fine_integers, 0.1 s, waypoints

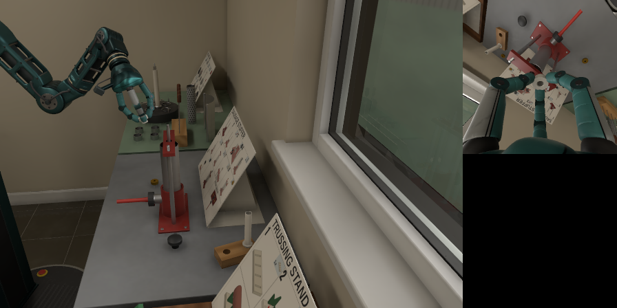R 583 -34 355, 35 -3 -94, -37 92 -17, 22, tips 0 -19 152, 18 10 152, -16 9 152. Base. Camera 963 -1066 766, -10 89 -45, 99 11 1
58348,-3404,35452,-5665,27411,-1460,2199,0,-1882,15227,1788,1032,15202,-1596,921,15240,0,0,0

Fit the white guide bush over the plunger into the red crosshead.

62882,-3054,37488,-6155,29122,-708,712,0,-832,14727,488,282,14552,-246,72,14491,-10,0,-3
